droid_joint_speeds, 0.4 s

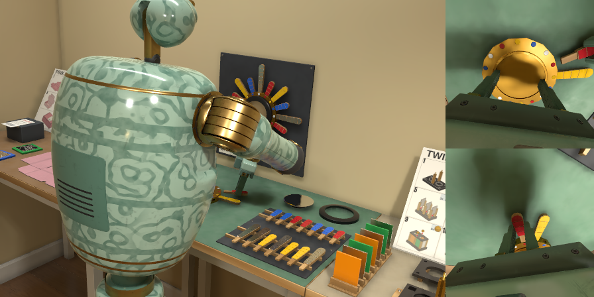R joints 69 3 -71 60 101 -101 -41, 518 29 27, -14 22 -97, -83 -55 -1, 19. L joints 102 28 -125 105 102 -67 90, 443 142 28, 0 0 -100, -9 -100 0, 81. Torso joints 302. Base. Camera -728 -812 667, 76 56 -31, 60 -80 5

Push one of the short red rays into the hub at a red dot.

[-0.03, -0.05, -0.01, -0.05, -0.04, 0.03, -0.06, 1.00, 0.00, 0.00, 0.00, 0.00, 0.00, 0.00, 0.00, 0.21, 0.000, 0.000, 0.000, 0.000]
